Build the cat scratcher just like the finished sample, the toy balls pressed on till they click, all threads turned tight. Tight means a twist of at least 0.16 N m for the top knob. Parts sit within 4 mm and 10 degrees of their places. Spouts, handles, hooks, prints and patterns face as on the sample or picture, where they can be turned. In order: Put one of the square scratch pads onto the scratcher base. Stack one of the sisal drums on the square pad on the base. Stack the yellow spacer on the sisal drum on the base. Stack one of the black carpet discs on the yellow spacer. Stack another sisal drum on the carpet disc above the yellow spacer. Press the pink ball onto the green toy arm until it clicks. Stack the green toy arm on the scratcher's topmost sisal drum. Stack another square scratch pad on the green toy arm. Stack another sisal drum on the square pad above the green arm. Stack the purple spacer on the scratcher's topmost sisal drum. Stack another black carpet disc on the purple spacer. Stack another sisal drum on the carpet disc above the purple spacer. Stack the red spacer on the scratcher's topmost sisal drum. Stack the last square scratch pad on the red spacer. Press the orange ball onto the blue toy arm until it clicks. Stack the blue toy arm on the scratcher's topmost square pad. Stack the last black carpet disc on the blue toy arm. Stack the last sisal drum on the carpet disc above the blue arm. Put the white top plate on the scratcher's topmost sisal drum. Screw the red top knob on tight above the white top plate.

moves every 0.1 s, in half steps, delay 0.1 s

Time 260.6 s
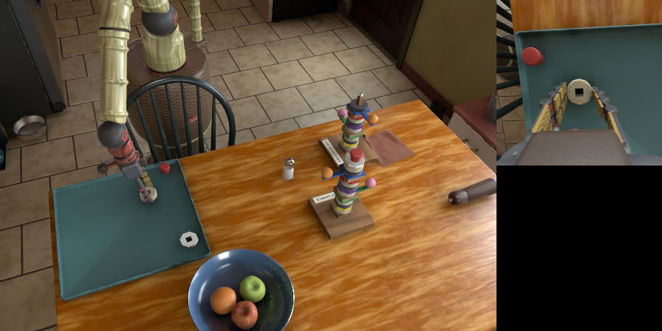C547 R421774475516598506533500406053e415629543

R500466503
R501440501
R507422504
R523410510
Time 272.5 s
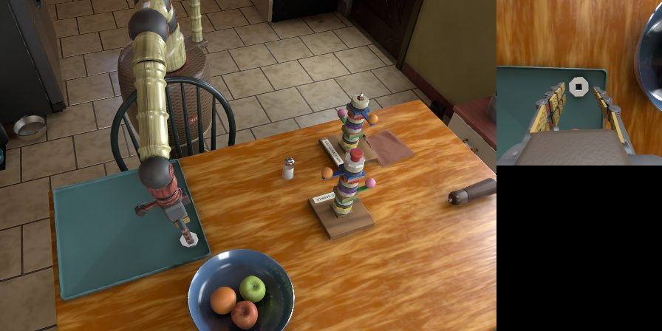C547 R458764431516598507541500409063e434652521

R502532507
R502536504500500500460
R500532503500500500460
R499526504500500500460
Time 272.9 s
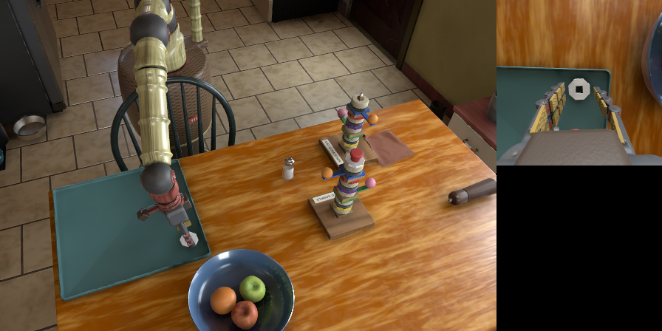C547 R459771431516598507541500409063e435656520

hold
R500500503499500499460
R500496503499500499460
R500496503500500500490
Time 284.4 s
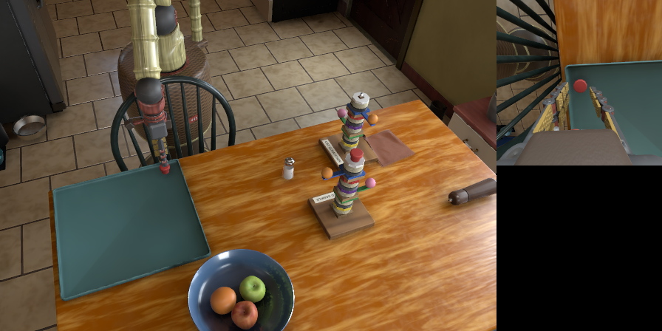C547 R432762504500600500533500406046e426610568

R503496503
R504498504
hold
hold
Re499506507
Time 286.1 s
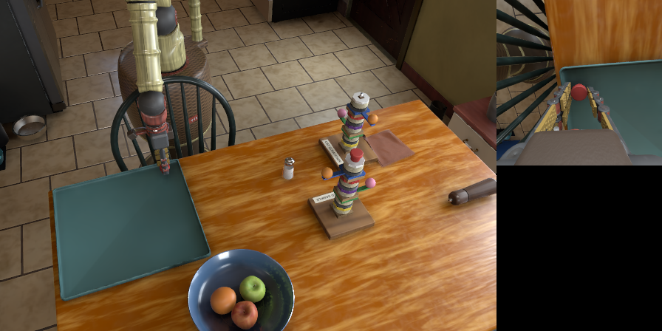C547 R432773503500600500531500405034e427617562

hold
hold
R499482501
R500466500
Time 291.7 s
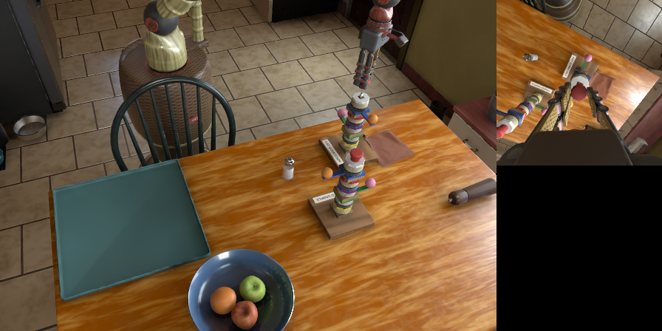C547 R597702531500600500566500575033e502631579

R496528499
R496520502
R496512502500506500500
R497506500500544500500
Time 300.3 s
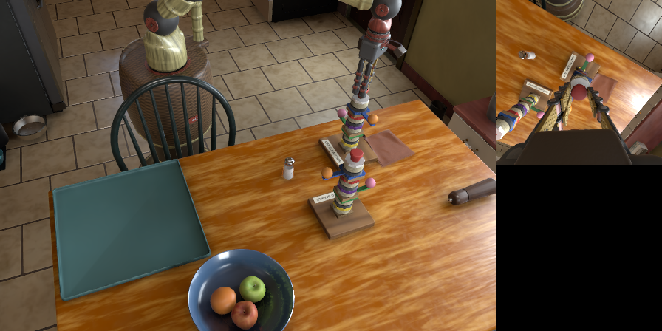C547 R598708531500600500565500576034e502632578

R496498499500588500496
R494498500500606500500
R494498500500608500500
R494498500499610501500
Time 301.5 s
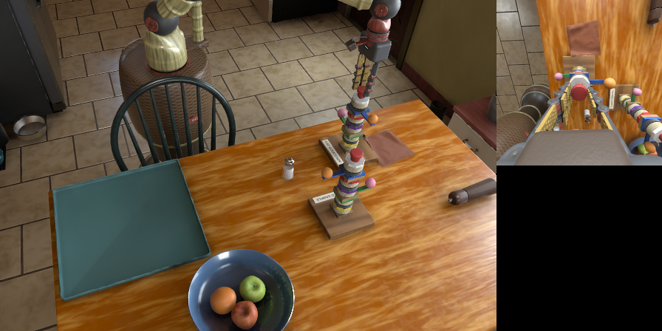C547 R598708531501600500525500403034e502631578

R493500502499610501500
R493500502499608501500
R494500503500608500500
R494500503500610500500
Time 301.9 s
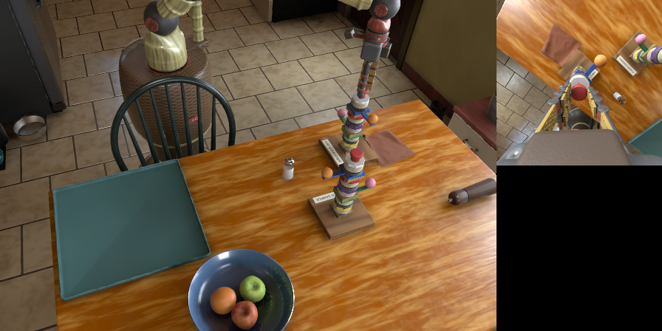C547 R598709531501600500438500422034e502631578

R494500503500610500500
R496500502500608500500
R496500502501608501500
R496500502500610500500
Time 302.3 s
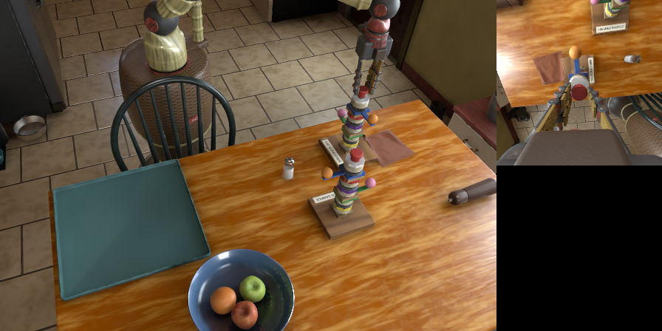C547 R597709531501600500402501483034e502631578

R496500502499610501500
R496500502499608501500
R496500502500608500500
R496500502500610500500
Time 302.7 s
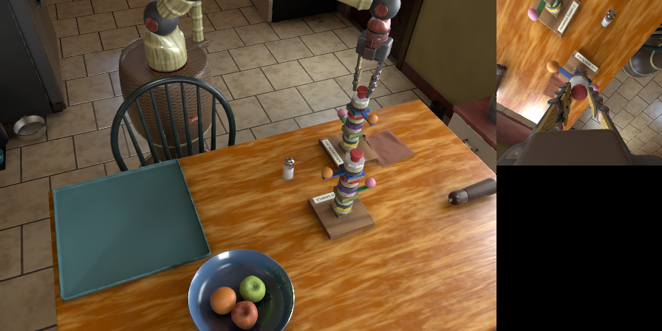C547 R598709531500600499420501560034e502632578

R496500502500610500500
R497500500500608500500
R497500500500600500500
R497500500500564500500
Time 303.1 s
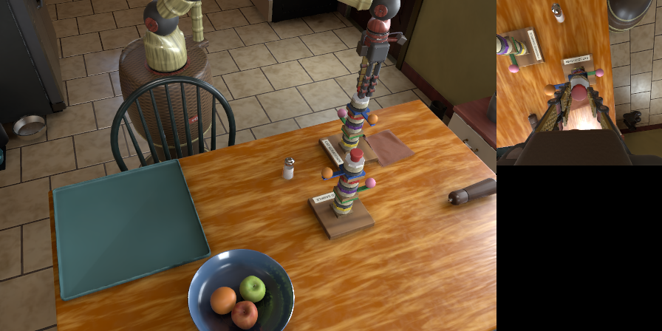C547 R598709531500600500500500600034e503632578

hold
hold
R496500502500500500500
hold
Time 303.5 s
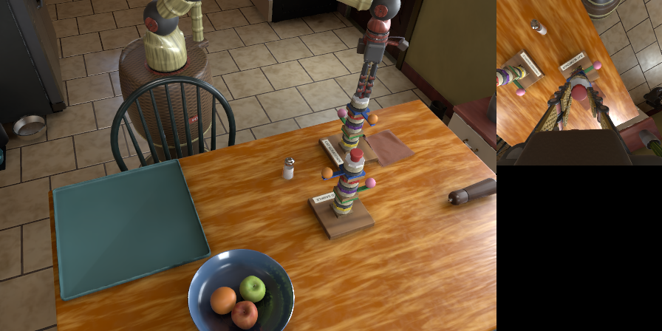C547 R598709531500600500518500598034e503632578

R497500500500500500510
R497500500500498500509
hold
hold
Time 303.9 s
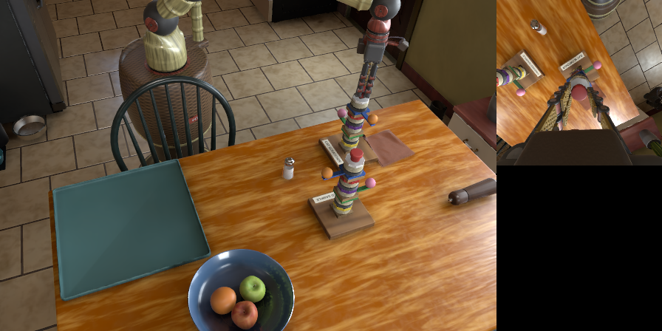C547 R598709531500600500519500598037e503632578

R496496502500500500500
hold
R494494503500492500500
R496496502500454500500
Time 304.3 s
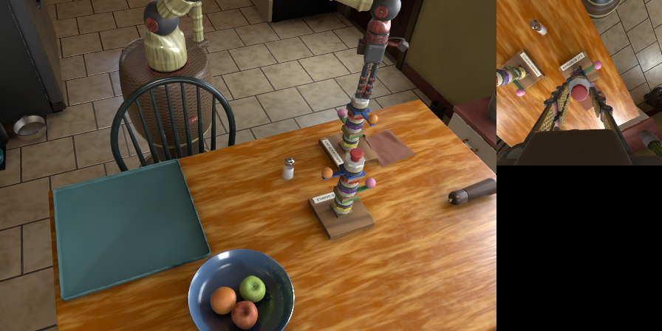C547 R598709531500600500518500598043e503632578

R496496502500414500500
R496496502500394500500
R496496502501392499500
R496496502501392499500
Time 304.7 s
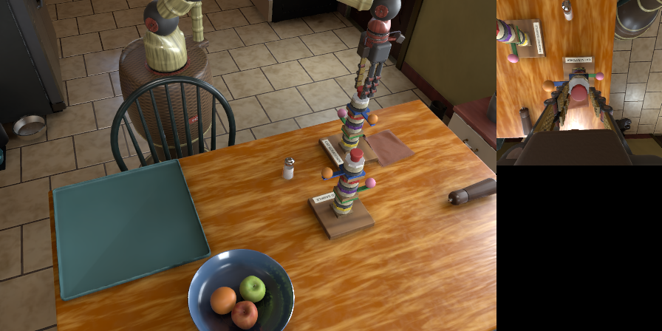C547 R598709531500600500447500585043e503632578

R494496500500390500500
R496496502500390500500
R496496502501392499500
R497496500501392499500
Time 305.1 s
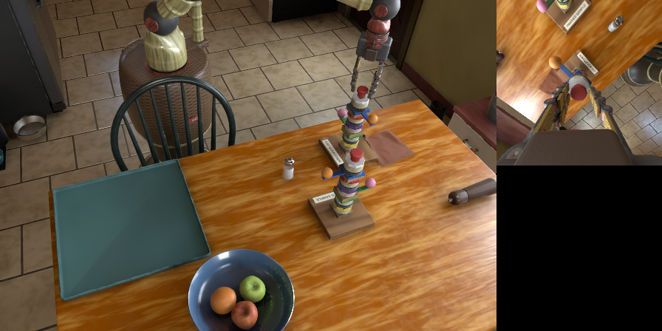C547 R597709531500600500404500528043e503632578

R496494499500390500500
R494494500500390500500
R496496502500392500500
R494496500500392500500
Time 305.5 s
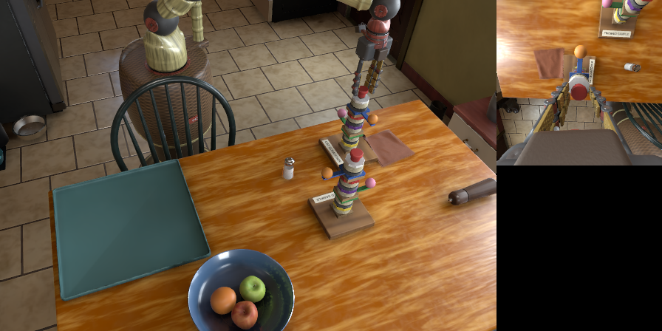C547 R597709531500600500420500441043e502631578

R496496499500392500500
R496496499500392500500
R496496502500390500500
R496496502501390499500
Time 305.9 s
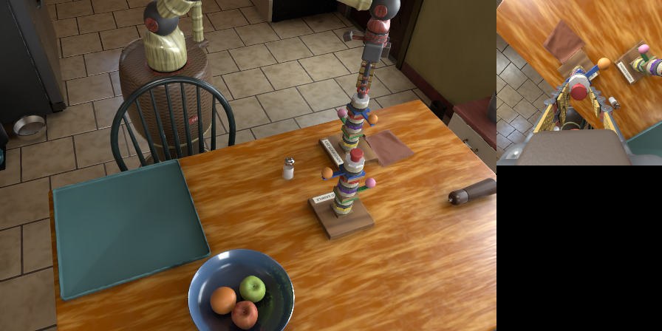C547 R597709531500600499479499402043e502631578

R497496500501392499500
R496496499500392500500
R497496500500392500500
R497496500500392500500
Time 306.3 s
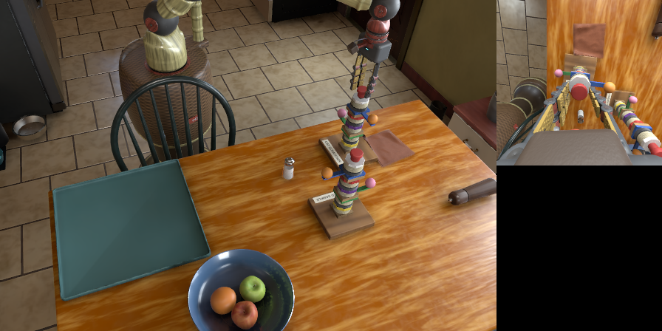C547 R597709531500600500557500418043e502631578

R497496500500390500500
R496496502500390500500
R496496502500392500500
R496496502501392499500
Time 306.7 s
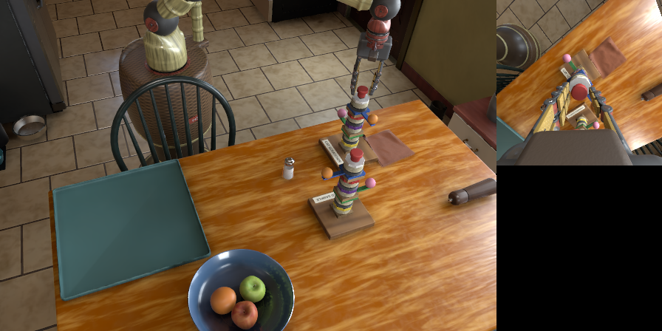C547 R597709531500600500599500486043e503632578

R497496500501392499500
R497496500500392500500
R496496502500398500500
R496496502500436500500
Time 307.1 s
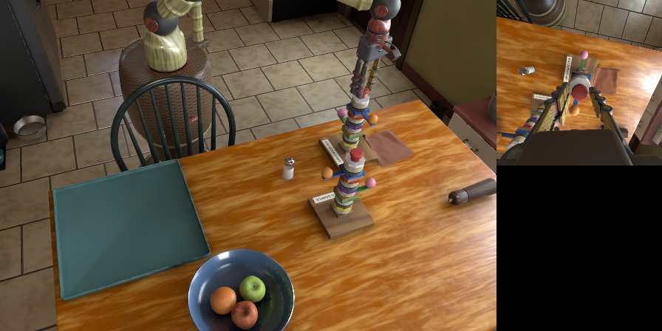C547 R598709530500600500578500562043e503632578

R496494502500478500500
hold
R497496500500500500488
hold
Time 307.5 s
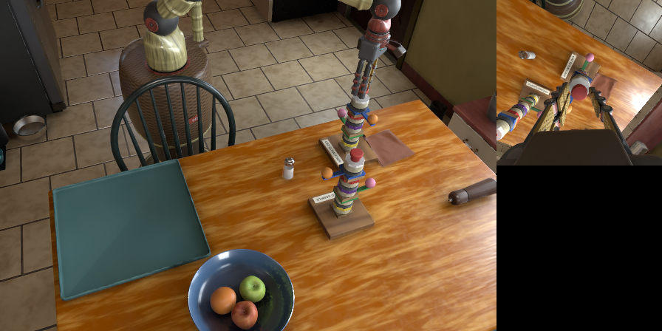C547 R598709531500600500565500576043e503632578

hold
R496496502
hold
hold
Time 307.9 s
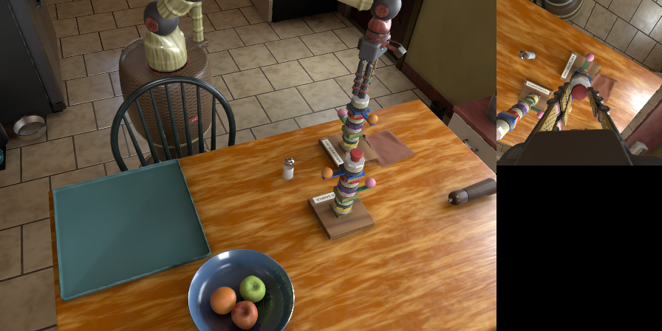C547 R598709531500600500565500576035e503632578

hold
hold
R494496500501508499500
R494496500500546500500
R494496500500588500500
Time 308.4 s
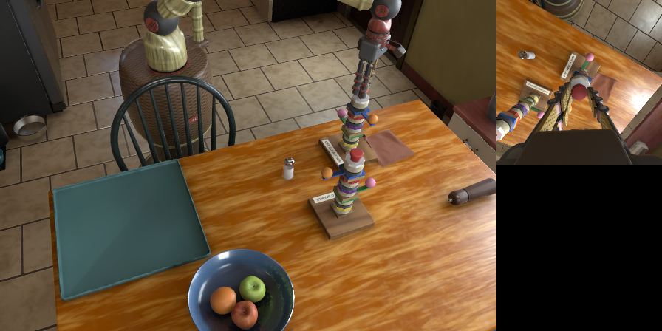C547 R598709531500600500570500572034e503632578

R494498500500606500500
R494498500500608500500
R494498500499608501500
R494498500499608501500
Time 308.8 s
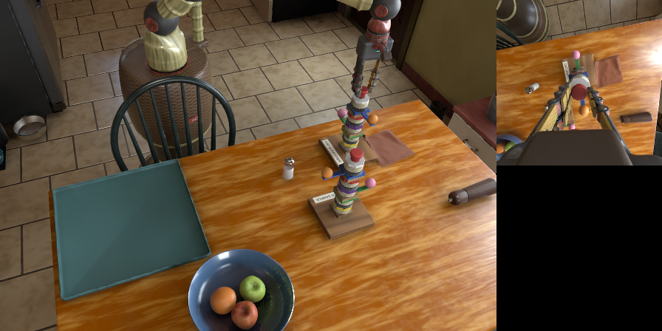C547 R598709531500600500600500501034e503632578

R493498502499610501500
R493498502500610500500
R493500502500608500500
R494500500500608500500
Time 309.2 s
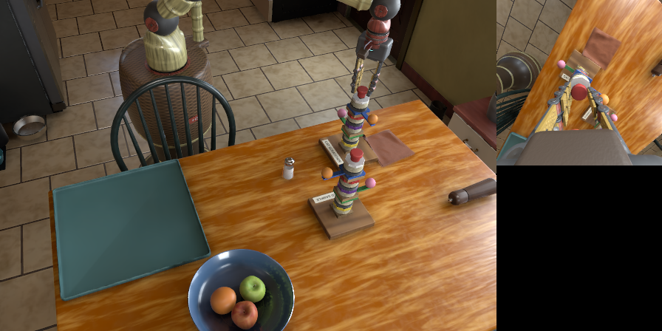C547 R597709531501600500576499435034e502631578

R496500502499610501500
R496500502499610501500
R496500502500608500500
R496500502500608500500
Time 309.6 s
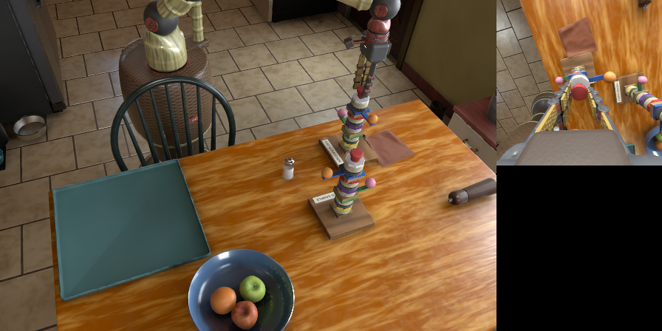C547 R597709531500600500494500400034e502631578

R496500502500610500500
R496500502499610501500e511524497
R496500502499608501500
R496500502500608500500
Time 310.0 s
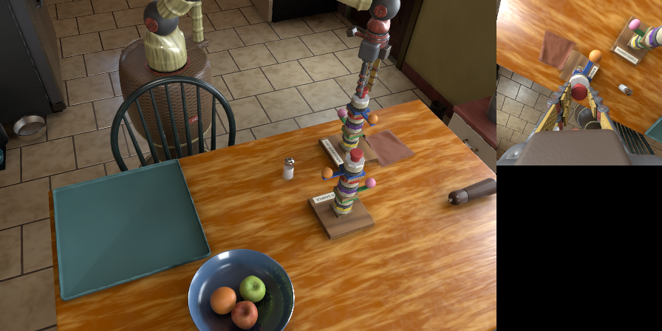C547 R597709531500600500430500429034e502632578

R496500502500610500500
R496500502499610501500
R496500502499608501500
R496500502500608500500
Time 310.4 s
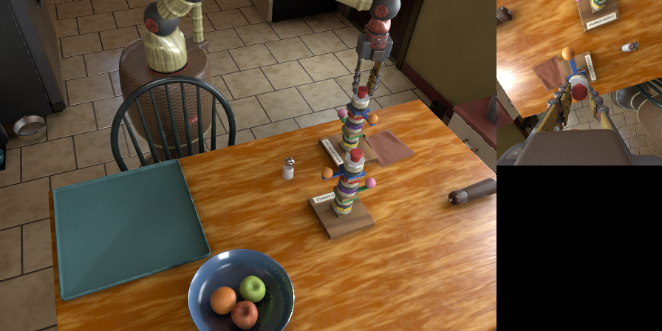C547 R598709531500600500400500503034e503632578

R496500502500610500500
R496500502499610501500
R494500500499608501500
R494500500500608500500
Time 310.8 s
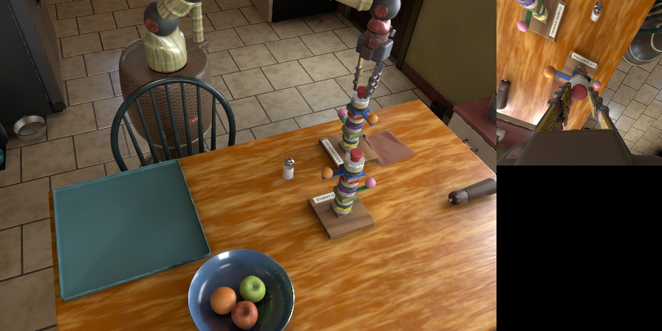C547 R598709531500600500434500576034e503633578

R494500500500610500500
R494500500499602501500
R494500500499564501500
hold
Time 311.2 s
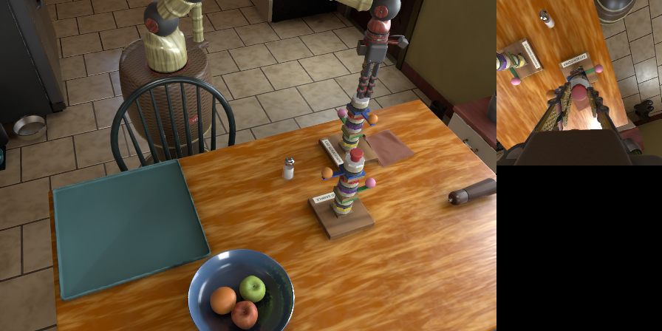C547 R598709531500600500508500600034e503633578

hold
hold
R494500500500500500510
R494500500500500500509
hold
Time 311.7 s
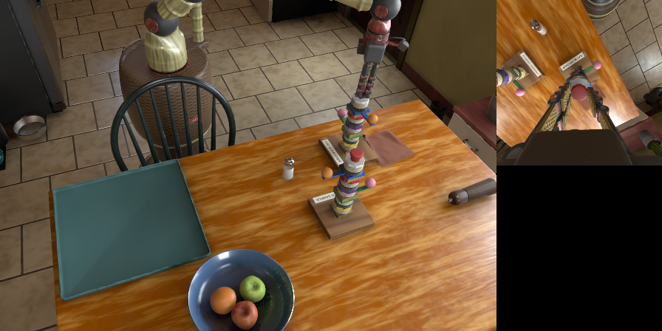C547 R598709531501600500519500598034e503633578

hold
hold
hold
hold
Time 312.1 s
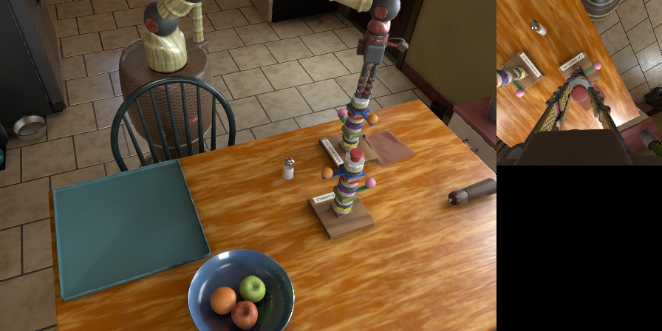C547 R597710530500600500519500598043e503633578

hold
R497494503499474499500
R497496503500432500500
R496496502500402500500
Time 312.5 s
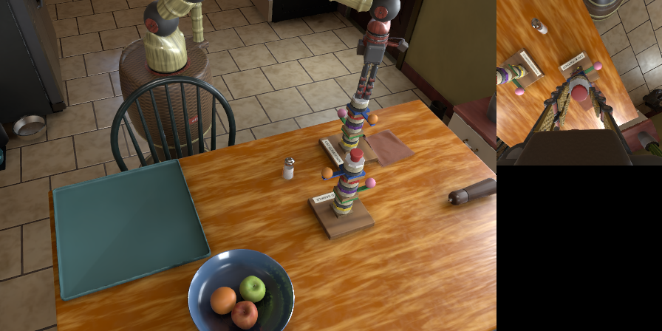C547 R598709531500600500504500600043e503632578

R497496500500392500500
R496494502501392499500
R496496502501392499500
R494496500500390500500
